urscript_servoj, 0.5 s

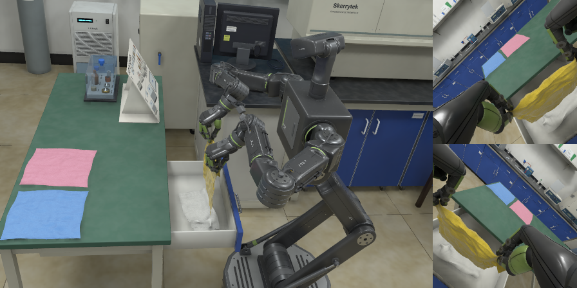R joints 84 36 -74 134 58 -100 83, 386 -73 988, -1 1 -100, 99 14 -1, 0, tips 15 35 124, 25 45 124, 6 45 124, -10 43 56, -22 42 51. L joints 93 47 -84 139 60 -91 84, 386 121 985, 1 0 -100, -99 11 -1, 0, tips 18 -34 123, 25 -46 124, 5 -40 122, -10 -43 56, -22 -42 51. Torso joints 385. Base. Camera 626 1368 1918, -16 -82 -55, -99 13 9
servoj([1.4575, 0.6261, -1.2851, 2.3470, 1.0096, -1.7434, 1.4454]) # right
rq_move(255) # right
set_thumb([0.015, 0.035, 0.124]) # right
set_index([0.025, 0.045, 0.124]) # right
set_middle([0.006, 0.045, 0.124]) # right
set_ring([-0.010, 0.043, 0.056]) # right
set_little([-0.022, 0.042, 0.051]) # right
servoj([1.6181, 0.8253, -1.4590, 2.4191, 1.0500, -1.5815, 1.4621]) # left
rq_move(255) # left
set_thumb([0.018, -0.034, 0.123]) # left
set_index([0.025, -0.046, 0.124]) # left
set_middle([0.005, -0.040, 0.122]) # left
set_ring([-0.010, -0.043, 0.056]) # left
set_little([-0.022, -0.042, 0.051]) # left
set_torso([0.385])
set_base([0.000, 0.000, 0.0000])

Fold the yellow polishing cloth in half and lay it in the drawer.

servoj([1.3868, 0.6822, -1.3306, 2.4244, 0.9235, -1.7224, 1.4706]) # right
set_thumb([0.018, 0.064, 0.111]) # right
set_index([0.019, 0.034, 0.119]) # right
set_middle([0.004, 0.033, 0.117]) # right
servoj([1.5471, 0.7788, -1.5111, 2.4627, 0.9357, -1.6002, 1.5527]) # left
set_thumb([0.018, -0.058, 0.113]) # left
set_index([0.019, -0.034, 0.119]) # left
set_middle([0.004, -0.034, 0.118]) # left
set_ring([-0.010, -0.042, 0.056]) # left
set_little([-0.021, -0.041, 0.052]) # left
set_base([0.000, 0.000, 0.0001])
